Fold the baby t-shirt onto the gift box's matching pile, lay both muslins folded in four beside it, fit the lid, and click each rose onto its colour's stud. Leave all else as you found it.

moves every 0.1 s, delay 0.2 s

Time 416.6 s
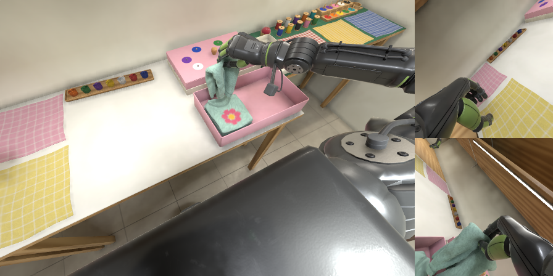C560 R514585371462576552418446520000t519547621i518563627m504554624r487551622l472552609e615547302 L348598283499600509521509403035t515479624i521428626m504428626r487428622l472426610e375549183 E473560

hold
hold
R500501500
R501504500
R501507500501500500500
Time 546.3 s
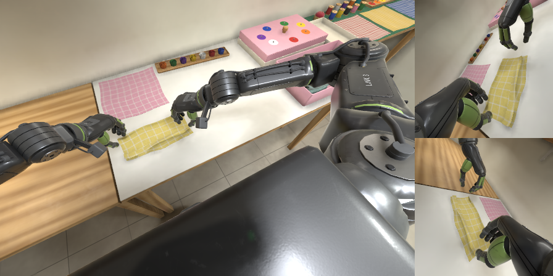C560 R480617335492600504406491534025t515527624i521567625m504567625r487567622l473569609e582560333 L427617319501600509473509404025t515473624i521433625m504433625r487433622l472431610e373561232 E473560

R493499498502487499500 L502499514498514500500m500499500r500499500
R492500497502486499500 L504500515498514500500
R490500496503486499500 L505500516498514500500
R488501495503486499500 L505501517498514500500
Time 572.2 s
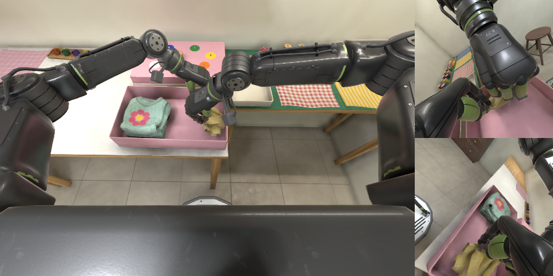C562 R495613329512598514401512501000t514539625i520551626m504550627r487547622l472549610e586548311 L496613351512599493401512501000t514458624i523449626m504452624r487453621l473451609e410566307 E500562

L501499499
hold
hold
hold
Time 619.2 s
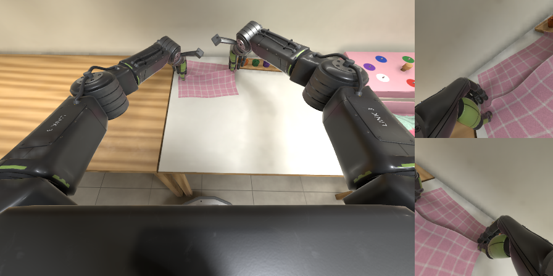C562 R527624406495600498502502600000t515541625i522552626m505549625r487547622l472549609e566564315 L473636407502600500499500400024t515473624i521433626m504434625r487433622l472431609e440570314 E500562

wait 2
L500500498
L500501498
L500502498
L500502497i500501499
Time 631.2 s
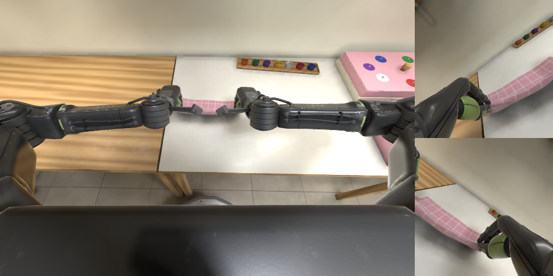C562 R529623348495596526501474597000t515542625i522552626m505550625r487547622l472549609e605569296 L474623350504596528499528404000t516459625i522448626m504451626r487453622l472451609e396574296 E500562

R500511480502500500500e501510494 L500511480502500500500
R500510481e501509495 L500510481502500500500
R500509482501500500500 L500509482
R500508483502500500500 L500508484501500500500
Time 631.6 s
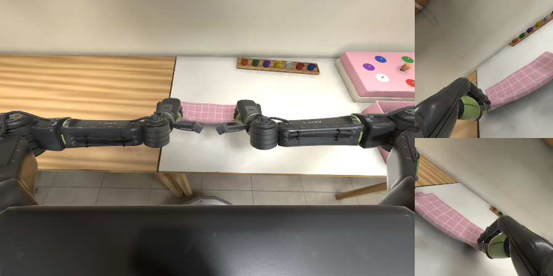C562 R529627341495596529501471596000t515542625i522552626m505550625r487547622l472549609e606573293 L474628343504595530499530405000t516459625i522448626m504451626r487453622l472451609e395578293 E500562

R500507484 L500507485501500500500
R499506486501500500500 L500506486502500500500
R499505488501500500500 L499505487
R499503490 L500504490
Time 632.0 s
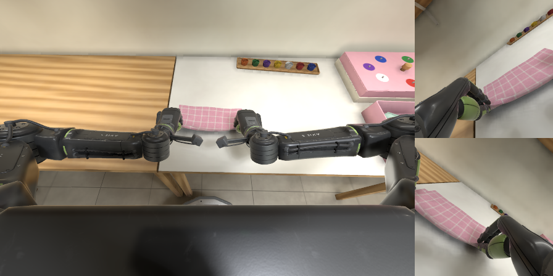C562 R529632333496595531501469595000t515542625i522552626m505550625r487547622l472549609e606577291 L474632335504595532499532405000t516459625i522448626m504451626r487453622l472451609e395582290 E500562

R500502492501500500500 L500503492
R500502494 L500501494501501500500
R500502495 L500501495
hold
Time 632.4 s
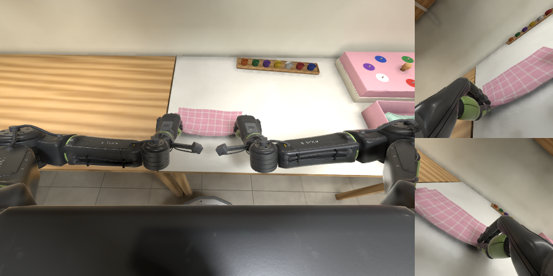C562 R529633330495595532501468595000t515542625i522552626m505550625r487547622l472549609e606580289 L474633331504594533499533406000t516459625i522448626m504451626r487453622l472451609e395584288 E500562

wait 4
R500499500
L499499500
hold
hold
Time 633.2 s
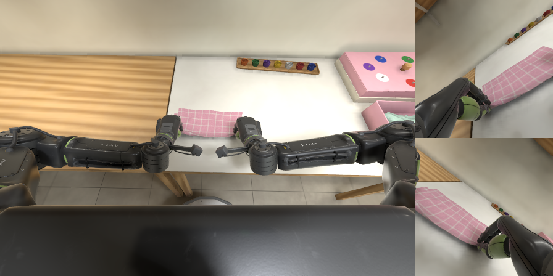C562 R529634329496595532501468595000t515542625i522552626m505550625r487547622l472549609e606581289 L474634331505594534498534406000t516459625i522448626m504451626r487453622l472451609e394585288 E500562

hold
Rt502516494i498491496m500497498r500502500l500502500 Lt501483493i498510496m500503498r500498500l500498500
Rt501503497i499502499m499505499r500511501l499508501 Lt500495497i499500499m500494499r500492500l499493501
Rt500489500i500513501m499516501r500515500l499518500 Lt499510499i499488500m500488500r499482500l499483501
Rt500483500i500515500m500513500r500515500l500519500 Lt499515499i499485499m500485500r500481500l500482500
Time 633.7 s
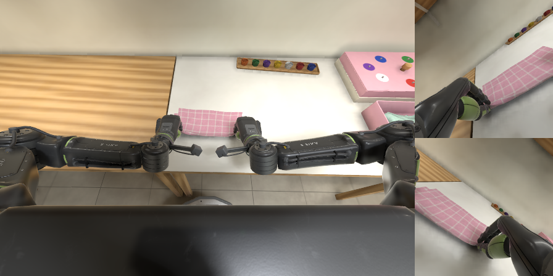C562 R529634329496595532501468595000t515542625i521553626m504550625r487548622l472550609e606580289 L473634331504594534498534406000t516459625i522447626m504450625r487452622l472450609e394585288 E500562

Rt500483501i500513499m500513500r501508499 Lt499516500i500486499m500486500
Rt500491500i500505499m500506500r500508500l501506499 Lt500509500i500493499m500492500l501493499
Rt500497500 Lt500503500i500498500
hold
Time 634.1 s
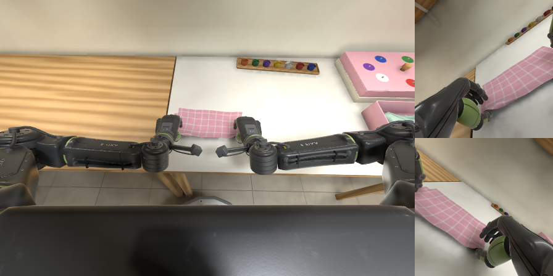C562 R529634329496595532501468595026t515526624i521568625m504567625r488564622l472570610e606580289 L473634331504594534498534406026t515474624i521432625m504433625r487432622l472431610e394585288 E500562

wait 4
L500499498
R500499498 Le502498503
R500499497e500498501 L500499497
R500499496e500498501 L501499496
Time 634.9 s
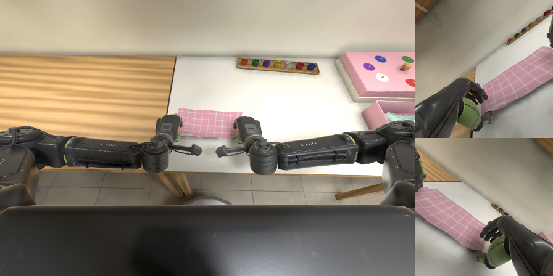C562 R529634329496595532501468595029t515525624i521568626m504568625r487569622l472571609e606581289 L473634331505594534498534406029t515475624i521431625m504432625r487431622l472429609e394585288 E500562

R500498495e499499501 L500498495500499500500
R500499494 L500498495
R500498495 L500498495
R500498495499500500500 L500498494499500501500
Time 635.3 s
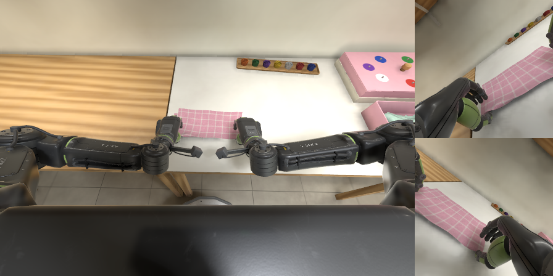C562 R529634328496595532501468595029t515525624i521568626m504568625r487569622l472571609e606580289 L473634329504594534499534406029t515475624i521431625m504432625r487431622l472429609e395584288 E500562

R500498495 L500498494
R500497495 L501497495
R499497495 L500497495
R499497495 L500497495
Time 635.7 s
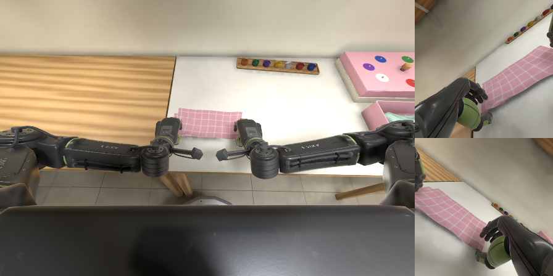C562 R529633326496595532501468595029t515525624i521568626m504568625r487569622l472571609e606580289 L473633327503594533499533406029t515475624i521431625m504432625r487431622l472429609e395585288 E500562

R500496496499499500500 L500496495499501500500
R500495497498498500500 L500496496498501500500
R500494498 L500495497498501500500
R500494498499499500500 L500494497499502501500
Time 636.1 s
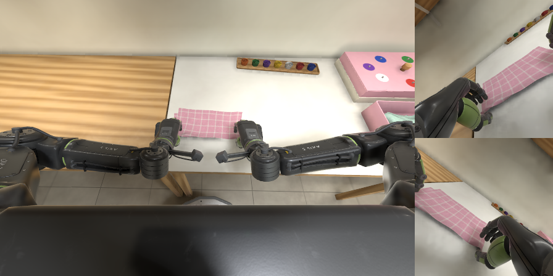C562 R529632324495595531501469595029t515525624i521568626m504568625r487569622l472571609e606580289 L474632325504595532498532405029t515475624i521431625m504432625r487431622l472429609e395585288 E500562

R500494498499498499500 L500493497499502501500
R500493498498498499500 L499493498
R500492498 L500492499498501500500
R500492498499499500500 L501491500498502500500
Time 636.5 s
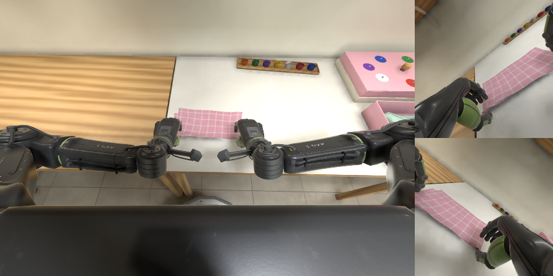C562 R529630324495596529498471596029t515525624i521568626m504568625r487569622l472571609e607579289 L474630324503595530496530405029t515475624i521431625m504432625r487431622l472429609e394583288 E500562

R500491499499497499500 L501490502498504501500
R500490500498494499500 L500490503498505501500
R500488500498492498500 L500489504497507502500
R500488499498490498500 L501488505497510502500
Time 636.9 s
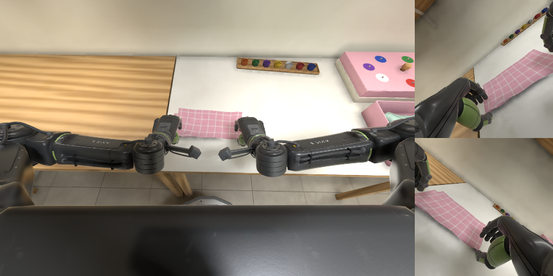C562 R529627323495596526495473596029t515525624i521568626m504568625r487569622l472571609e608576289 L474627325504596527492528404029t515475624i521431625m504432625r487431622l472429609e393581289 E500562

R500488500499489498500 L502488507497511502500e492479503
R500489500499490498500 L502488508496510502500
R499489500498490498500 L502489509496510502500
R499489500498489498500 L502489510497511502500
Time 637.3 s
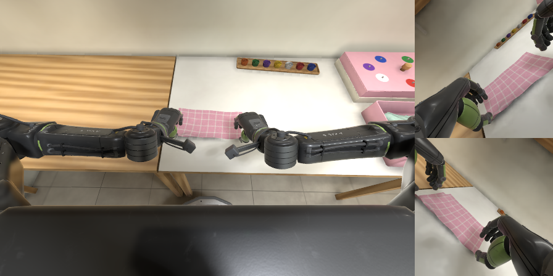C562 R529623323494597523481476595029t515525624i521568626m504568625r487569622l472571609e612570288 L474623327504597523479523405029t515475624i521431625m504432625r487431622l472429609e390574290 E500562

R498489501498489497500e505483500 L503489510497511502500
R497490501499489497500e504484501 L504490511496511502500
R497491501499488497500e504484500 L505492512496513502500
R496492501499486497500 L505492513496515502500
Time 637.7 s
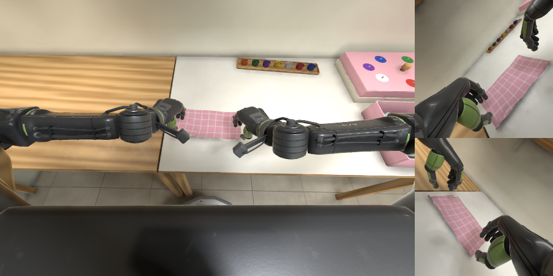C562 R528618324495598519465480592029t515525624i521568626m504568625r487569622l472571609e615563287 L475618331504598517463517409029t515475624i521431625m504432625r487431622l472429609e388567291 E500562

R495494502499484496500 L506493514496516502500
R495495502500483496500 L507495514497517502500
R495496502500483496500 L507496514497517502500
R494497502499483496500 L507496514496517502500e508482511
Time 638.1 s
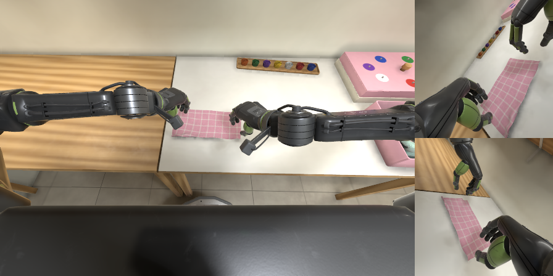C562 R526615324496599517446484583029t515525624i521568626m504568625r487569622l472571609e616557287 L478615337503599510444510418029t515475624i521431625m504432625r487431622l472429609e388560293 E500562

R493497502500484496500 L508497515496517501500
R494498502500485496500 L508498514497516501500
R495498502500486497500 L506498512498514501500
R495498501500489498500 L505498510498512501500
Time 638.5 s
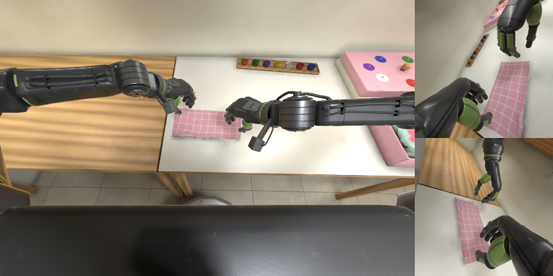C562 R523614326498599515426489567029t515525624i521568626m504568625r487569622l472571609e616552289 L481614343502600504425504434029t515475624i521431625m504432625r487431622l472429609e391553298 E500562

R496499500500492498500 L504498507499509501500
R497499500500494499500 L503498504499506501500
R499499500500497499500 L502499502
hold
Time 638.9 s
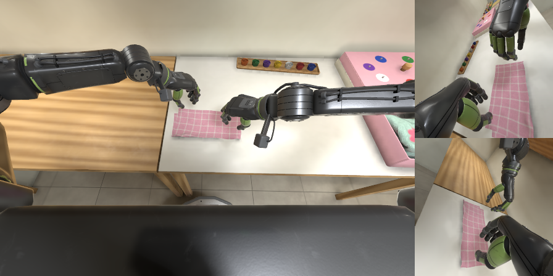C562 R521614326500599515416492553029t515525624i521568626m504568625r487569622l472571609e614548291 L483614348500600501414501449029t515475624i521431625m504432625r487431622l472429609e396551301 E500562

hold
hold
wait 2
R499499498 L499499498
hold
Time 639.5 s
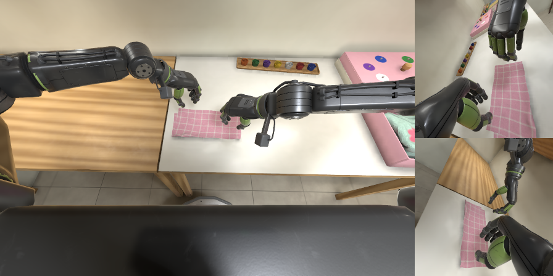C562 R521614326500599514414493551029t515525624i521568626m504568625r487569622l472571609e614547291 L484614348500600500413500451029t515475624i521431625m504432625r487431622l472429609e397551302 E500562

hold
hold
R497500499500498500500 L502500500500502500500
R494501500500496500500 L505501501500504500500
R491501500499494499500 L508502502500506500500
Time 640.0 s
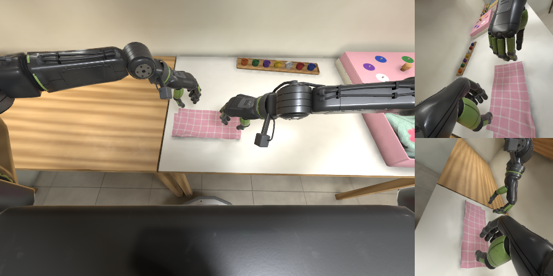C562 R521614326500599514414493551029t515525624i521568626m504568625r487569622l472571609e613547291 L484614348500600500413500451029t515475624i521431625m504432625r487431622l472429609e396551302 E500562

R488502500499493499500 L510502503500508500500
R485503501499491499500 L512503503500510500500
R483503501499489499500e482491516 L514503504500511500500
R483503501499489499500e481489516 L514504504500511499500e515504509
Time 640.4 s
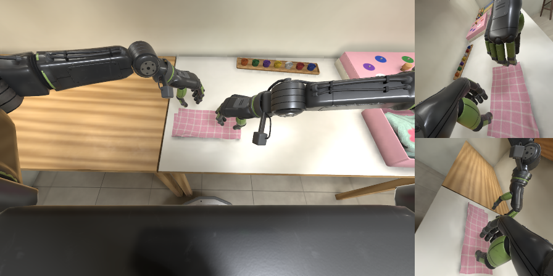C562 R517615326500599513410494544029t515525624i521568626m504568625r487569622l472571609e610546295 L487615349500600500409500458029t515475624i521431625m504432625r487431622l472429609e399552304 E500562

R484505500499489499500 L513505503501512499500e515507508
R485506500499489499500 L512505502501512500500e515509507
R486506501499489499500 L511506501500511500500e514510506
R488507501500491499500 L510507501499509500500
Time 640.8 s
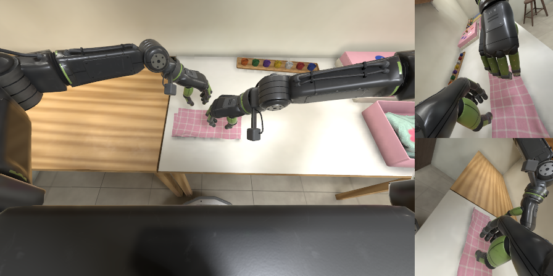C562 R510617327500599511404497528029t515525624i521568626m504568625r487569622l472571609e602542301 L493617351500600500403500474029t515475624i521431625m504432625r487431622l472429609e406555308 E500562

R490508500500494499500 L509508501499507500500
R491509500500495499500 L508509500499505500500
R492510501500495499500 L507510499499505500500
R493510501499494499500 L506510499500506500500
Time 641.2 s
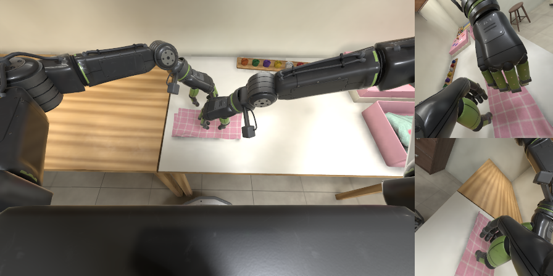C562 R505621327500599510401498515029t515525624i521568626m504568625r487569622l472571609e595540306 L497621352500600499401500488029t515475624i521431625m504432625r487431622l472429609e412559310 E500562

R494511500499494500500 L505510499499506500500
R495510500500495500500 L505510498499505500500
R495509500500496500500 L504509498500504500500
R496506500500497499500 L503506498500503500500
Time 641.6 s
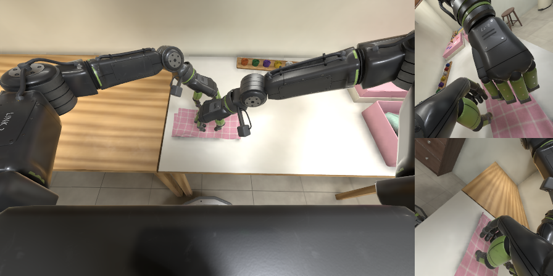C562 R502625328500600509400500506029t515525624i521568626m504568625r487569622l472571609e590542309 L500626352500600497400500497029t515475624i521431625m504432625r487431622l472429609e416563311 E500562

R498504500500498499500 L502503499499502500500
hold
L500500499
hold
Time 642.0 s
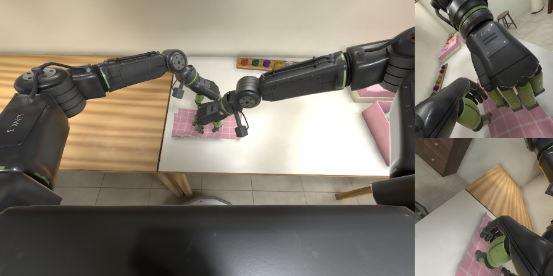C562 R500629329501600508400501501029t515525624i521568626m504568625r487569622l472571609e588544310 L502629352500600496400500502029t515475624i521431625m504432625r487431622l472429609e419565312 E500562

hold
R500502499 L499502499
R500505499 L499505499
R500508499 L500507500
R500508499 L500507500501500501500
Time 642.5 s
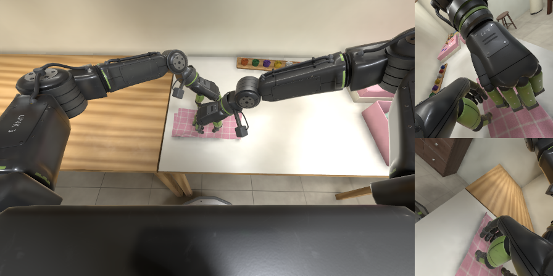C562 R500629329501600508400500501029t515525624i521568626m504568625r487569622l472571609e588545310 L502630352500600496400500502029t515475624i521431625m504432625r487431622l472429609e419566312 E500562

R500508499 L500507499
R500508499 L500507498
R500507499 L500507498
R499505500 L500506499
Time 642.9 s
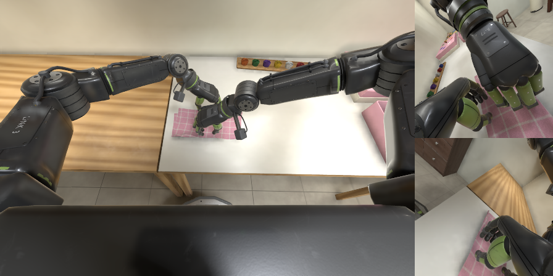C562 R500633329501600508400500502029t515525624i521568626m504568625r487569622l472571609e587547311 L501633352499600497400499502029t515475624i521431625m504432625r487431622l472429609e420567311 E500562

R499503499
hold
hold
hold
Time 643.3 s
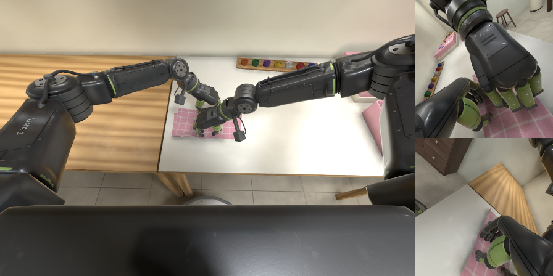C562 R500636329501600508400501502029t515525624i521568626m504568625r487569622l472571609e587549311 L501636352499600497400499502029t515475624i521431625m504432625r487431622l472429609e421569311 E500562

R500499499
hold
hold
L500498499
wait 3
R500500499 L500500499
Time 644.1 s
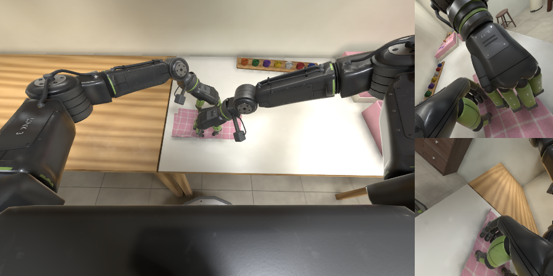C562 R500636329501600508400501502029t515525624i521568626m504568625r487569622l472571609e587549311 L502636352499600497400499502029t515475624i521431625m504432625r487431622l472429609e421569311 E500562

R500501499 L500502499
R500502499 L500503499
R500503499 L500503499
Rt500501500 L500503499
L499504499r500503500l500504500
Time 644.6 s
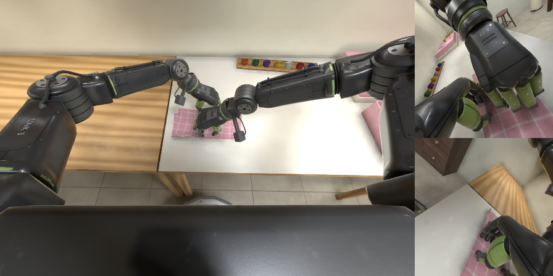C562 R500636329500600509400500502028t515525624i521568625m504568625r487569622l472571609e587550311 L502636352499600497400499502028t515475624i521431625m504432625r487431622l472429609e421570311 E500562

L499504499t501493499i500502500m500501500r500505500l500505500
R501504499 Lt501488498i500505499m500502500
Ri499501500 Lt501486497i500506499m500503500l500502500
R501503499t501501500i499502500 Lt501493498r500502500l500502500
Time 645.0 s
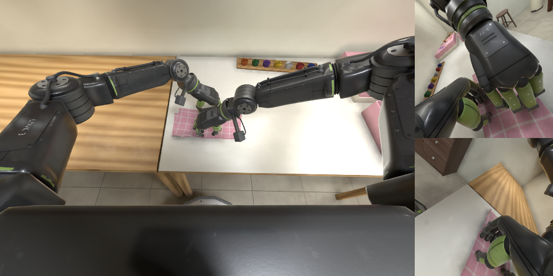C562 R500636330500600509400500502028t515525624i521567625m504568625r487569622l472571609e586550311 L502637352500600497400500502023t515472624i521433625m504433624r487435622l472433609e421570311 E500562

Lt500499500i500501500r500503500l500503500
Lt500504502l500503500
Lt499505502i500499501m500499501r500502500
Ri501501501 Lt500504501r500502500l500502500
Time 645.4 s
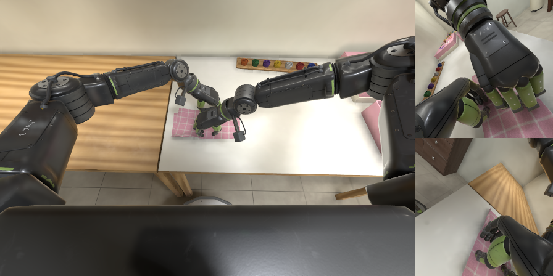C562 R500636329500600508400500502028t514525624i520568625m504568625r487569622l472571609e586550311 L502637352500600497400500502010t516462621i521438624m504437624r487438622l472435609e421570311 E500562

Lt500503501
Lt500503501
Li500498501
hold
Rt500505500i500496500m500495500r500494500l500495500 Lt500499500i500500501m500500501l501501500
Ri500495500 Lt500494498i500503499m500502500r500501500
Rt500505500i500495500m500494500r500494500l500495500 Lt501488496i500506498m500504499
Rt500504500i500495500m500494500r500494500l500495500 Lt501487496i500507498m500504499r500501500l500501500
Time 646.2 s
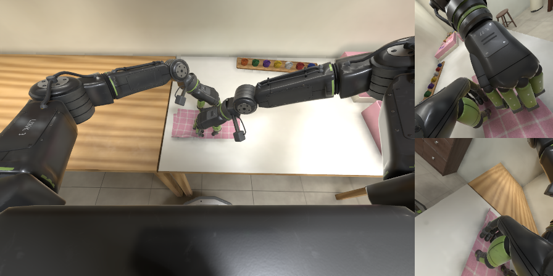C562 R500636330500600509400500502026t515526624i521567625m504567626r487567622l472570609e586550311 L502637352500600497400500502015t515467624i521438625m504437624r487441622l472439609e421570311 E500562

Rt500504500i500495500m500494500r500494500l500495500 L499503499
Rt500504500i500494500m500494500r500494499l500495500 L499503499r500501500l500501500
Rt500505500i500494500m500494500r500494499l500495500 L499504498m500502501r500502500l500501500
Rt500505500i500494500m500494500r500494500l500495500 Li499504499l500502500
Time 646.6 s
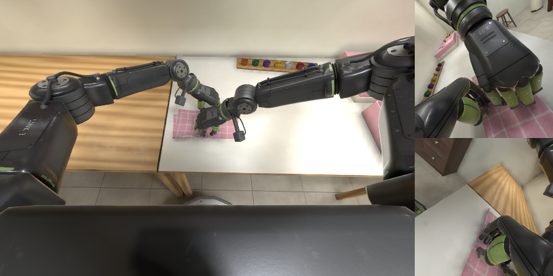C562 R500636329500600509400500502014t515532624i521562626m504559626r487559622l472563609e587550311 L502637352499600497400499501000t516456620i521443623m504441623r487442622l473440609e421570311 E500562

R502504499t501506500i500493500m500494500r500495500l500495500 Lt500495498m500502500
Rt501503499i500497499m500493499r500495500l500495500 Li500505499r500501500l500502500
Rt501506498i500495498m501496498r500495500l501493500 L499504499t501494498r500501500
R502504499t502514496i500491497m501494497 Lm500501500
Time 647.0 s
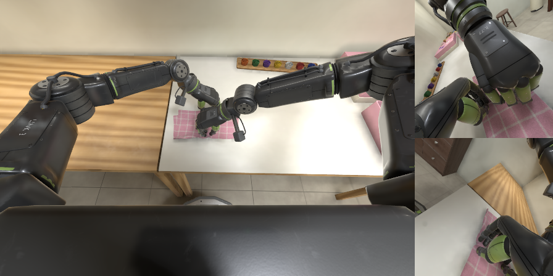C562 R500636330500600509400500502008t514533626i521557627m503554627r487552622l472556609e587550311 L502637352499600497400500502000t516457621i520443624m504443623r487444622l473442609e421570311 E500562

Rt503521494i499488496m501493496 Lm500502500r500501500
Rt503523493i499487496 Li499505498
L498503498
Lt501493498l500501500
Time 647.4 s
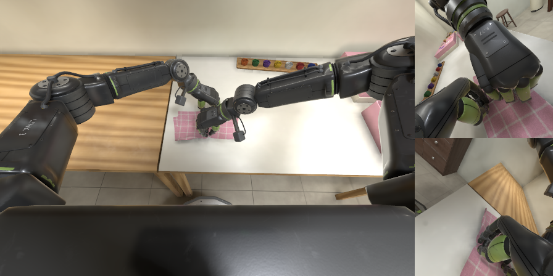C562 R500636330500600509400500502000t513537624i521552625m504551626r487547622l473550609e587550311 L502637352499600497400500501000t516457621i521444624m504443624r487445622l473443609e421570311 E500562

Rm500493497 Lt501493498
Rt503520493 L499504499r500501500
Li500506499m500502500
hold
Li500507498
